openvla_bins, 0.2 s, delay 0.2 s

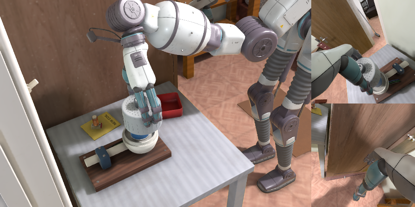R 177 -310 1514, 6 75 66, -99 -4 13, 119, tips 21 -14 152, 30 130 154, 6 130 155. L -40 8 985, 6 75 66, -40 -59 71, 106, tips 22 8 154, 30 -119 155, 5 -118 154. Base. Camera 1659, -6 -75 -66

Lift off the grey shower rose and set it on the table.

128 128 128 128 128 128 255 128 128 128 128 128 128 128 128 128 145 139 114 130 164 160 196 128 128 128 128 128 128 128 128 128 128 128 128
